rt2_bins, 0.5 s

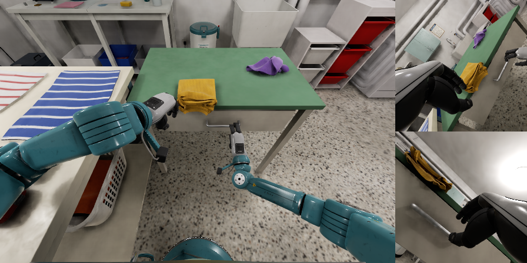R 599 -155 745, 91 0 -42, 42 1 91, 34, tips 15 22 124, 21 71 126, 4 71 125. L 477 84 957, 37 0 -93, -85 41 -34, 24, tips 15 -27 124, 21 -67 125, 4 -66 126. Base. Head 0 52. Camera 172 0 1286, 62 0 -78, 0 -100 0

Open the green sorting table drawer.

0 165 130 111 128 128 128 166 128 128 128 128 128 128 128 128 128 128 128 128 128 128 128 189 128 128 128 128 128 128 128 128 128 128 128 128 128 128
